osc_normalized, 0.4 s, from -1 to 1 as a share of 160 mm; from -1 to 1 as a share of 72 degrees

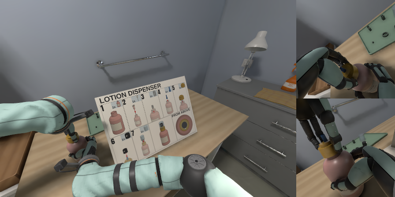R 461 347 63, 19 91 -36, 98 -20 1, 60, tips 13 4 104, 17 76 105, 3 76 105. L 464 350 127, 0 0 -100, -55 -83 0, 37, tips 12 -13 105, 18 -62 105, 3 -62 105. Base. Camera 235 14 463, 83 12 -54, 13 -99 -3

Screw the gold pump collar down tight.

[0.000, 0.000, 0.000, 0.000, 0.000, 0.000, -0.11, 0.000, 0.000, 0.000, 0.000, 0.000, 0.000, 0.000, 0.000, 0.000, -0.006, -0.003, -0.002, -0.003, 0.005, -0.494, 0.53, 0.006, -0.080, -0.014, 0.000, 0.030, -0.008, 0.002, 0.007, -0.007, 0.000, 0.000, 0.000]
